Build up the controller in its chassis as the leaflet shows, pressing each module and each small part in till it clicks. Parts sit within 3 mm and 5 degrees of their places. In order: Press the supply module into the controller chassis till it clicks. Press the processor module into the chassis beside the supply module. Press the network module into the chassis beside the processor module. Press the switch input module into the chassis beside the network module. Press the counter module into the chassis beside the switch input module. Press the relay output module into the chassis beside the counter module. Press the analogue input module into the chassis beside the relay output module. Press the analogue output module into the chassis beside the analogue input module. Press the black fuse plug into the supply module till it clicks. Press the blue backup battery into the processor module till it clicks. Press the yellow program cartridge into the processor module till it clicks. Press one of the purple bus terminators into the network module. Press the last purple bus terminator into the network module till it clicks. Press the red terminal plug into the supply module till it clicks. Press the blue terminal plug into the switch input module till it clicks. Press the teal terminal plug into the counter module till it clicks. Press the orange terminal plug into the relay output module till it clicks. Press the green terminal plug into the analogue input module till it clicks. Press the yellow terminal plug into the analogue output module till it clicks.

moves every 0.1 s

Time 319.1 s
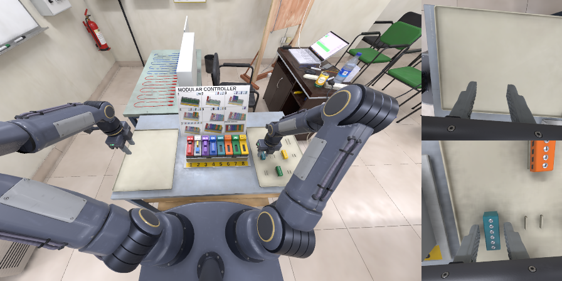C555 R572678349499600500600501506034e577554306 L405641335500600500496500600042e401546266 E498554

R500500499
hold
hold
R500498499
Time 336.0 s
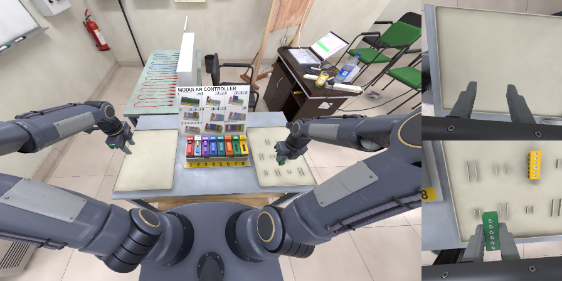C555 R579651330501600501600499506019e578537274 L405641335500600500496500600042e401546266 E498554

R445482526
R444489526500501501500
R443495526
R443498526
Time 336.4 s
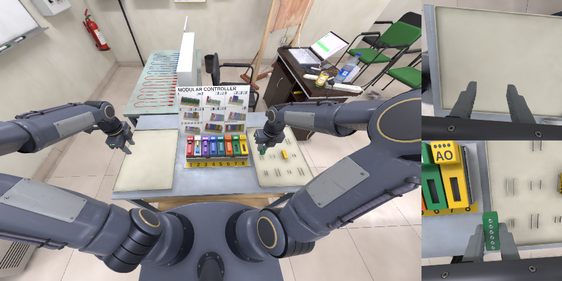C555 R560646339500600500600499505019e573538281 L405641335500600500496500600042e401546266 E498554

R443502526e481509535
R448505524e480511534
R462515518
R476524511
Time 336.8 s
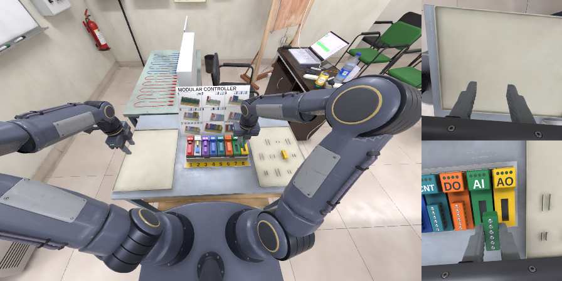C555 R535648350500600500600500505019e565542295 L405641335500600500496500600042e401546266 E498554

R491525504
R498519500
R501510499
hold
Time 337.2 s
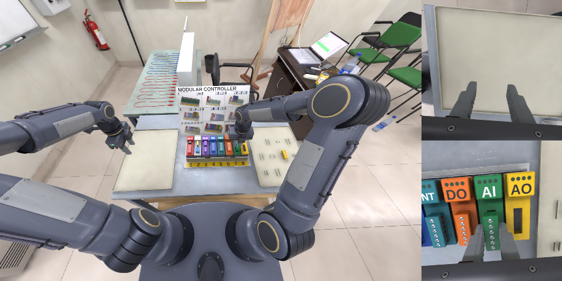C555 R533657351500600501600500505019e562545301 L405641335500600500496500600042e401546266 E498554

hold
hold
R501501499
R501503499
R501504499
